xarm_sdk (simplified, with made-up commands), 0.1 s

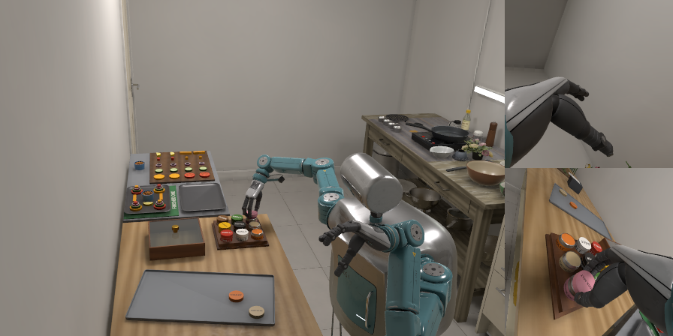R 189 -676 70, 8 4 -100, 86 50 9, 43, tips 14 18 124, 24 75 125, 6 77 125. L 455 259 468, 88 9 -46, -45 -8 -89, 96, tips 15 12 123, 21 -106 124, 4 -106 125. Base. Camera 1036 1012 1059, -41 -83 -38, -90 44 3
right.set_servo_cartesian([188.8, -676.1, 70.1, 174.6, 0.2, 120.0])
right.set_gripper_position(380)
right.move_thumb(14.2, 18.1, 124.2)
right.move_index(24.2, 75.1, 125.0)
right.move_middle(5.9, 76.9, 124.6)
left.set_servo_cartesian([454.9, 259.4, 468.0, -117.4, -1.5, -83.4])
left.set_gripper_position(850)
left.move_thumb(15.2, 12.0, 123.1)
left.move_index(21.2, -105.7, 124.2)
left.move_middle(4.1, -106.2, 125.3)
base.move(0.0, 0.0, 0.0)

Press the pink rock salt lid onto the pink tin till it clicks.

right.set_servo_cartesian([189.4, -675.4, 64.5, 174.4, 0.0, 120.0])
right.set_gripper_position(247)
right.move_thumb(17.2, 49.5, 115.7)
right.move_index(22.6, 59.7, 121.5)
right.move_middle(5.9, 60.8, 120.6)
left.set_servo_cartesian([455.1, 259.6, 467.9, -117.4, -1.5, -83.4])
base.move(0.1, 0.0, 0.0)
